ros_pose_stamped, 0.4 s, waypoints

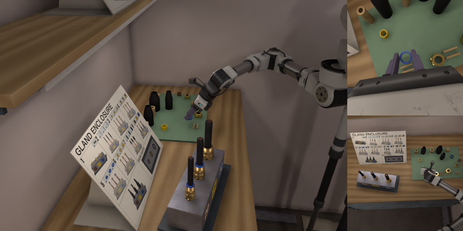R 787 -3 61, 57 -3 -82, -6 -100 -1, 32. Base. Camera 563 1127 708, 22 -84 -49, -97 -24 -1
pose: {position: {x: 0.7874, y: -0.0031, z: 0.0610}, orientation: {x: 0.953, y: -0.028, z: 0.301, w: 0.005}}
gripper: {position: 0.0321}
base: {forward: 0.0000, left: 0.0000, turn_left: 0.000}

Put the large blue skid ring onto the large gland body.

pose: {position: {x: 0.7449, y: 0.1018, z: 0.1702}, orientation: {x: 0.953, y: 0.011, z: 0.302, w: -0.007}}
gripper: {position: 0.0000}
